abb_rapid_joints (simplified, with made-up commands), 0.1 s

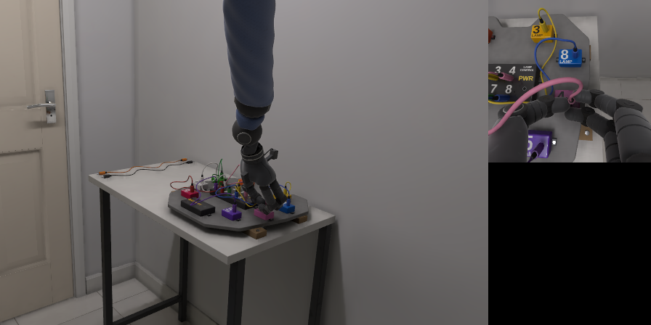R joints 75 82 -113 102 -29 -21 -145, 643 -685 884, 42 -9 -90, -39 -92 -9, 0, tips 0 -11 158, 15 14 162, -15 3 157. Torso joints 913. Base. Camera -452 -1096 1335, 88 39 -27, 42 -91 6
MoveAbsJ [74.8,81.8,-113.4,101.7,-28.7,-21.2,-145.2], v10, fine, tool0;
g_MoveTo 0.0;
Set_thumb [0.0,-10.7,158.2];
Set_index [15.2,13.8,162.2];
Set_middle [-15.2,2.9,157.4];
Set_torso [913.1];
Set_base [0.0,0.0,0.0];

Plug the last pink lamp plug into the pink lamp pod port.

MoveAbsJ [74.4,81.5,-113.5,101.4,-28.1,-21.1,-145.3], v30, fine, tool0;
Set_thumb [0.0,-3.8,154.2];
Set_index [15.2,1.9,156.8];
Set_middle [-15.2,2.5,156.9];
